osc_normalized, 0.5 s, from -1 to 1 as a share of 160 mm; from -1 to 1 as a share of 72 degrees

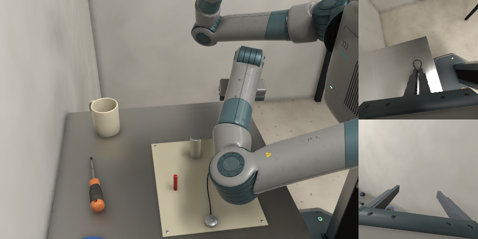R 606 -218 459, 88 48 -7, 46 -88 -14, 128. L 361 -176 15, -3 -31 -95, -99 12 0, 7. Camera 680 759 727, -12 -80 -59, -99 14 1

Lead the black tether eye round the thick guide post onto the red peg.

[0.000, -0.001, 0.000, 0.000, 0.000, 0.000, -1.00, 0.001, 0.002, 0.130, 0.000, 0.000, 0.000, 1.00]
